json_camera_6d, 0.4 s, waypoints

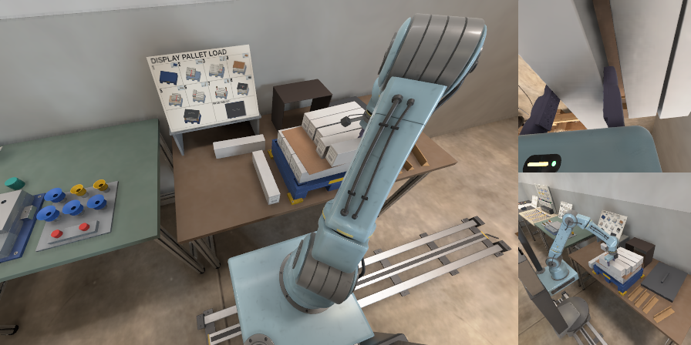R 378 -124 725, -1 59 80, -28 -77 57, 49. Base. Camera 771, 0 -60 -80
{"arm": {"position": [0.378, -0.124, 0.725], "rotation": [-0.959, 0.225, -0.175, -0.285, -0.772, 0.568], "gripper": 0.049}, "base": [0.000, 0.000, 0.000]}

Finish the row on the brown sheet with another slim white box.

{"arm": {"position": [0.375, -0.116, 0.747], "rotation": [-0.959, 0.225, -0.175, -0.285, -0.771, 0.569], "gripper": 0.041}, "base": [0.000, 0.000, 0.000]}
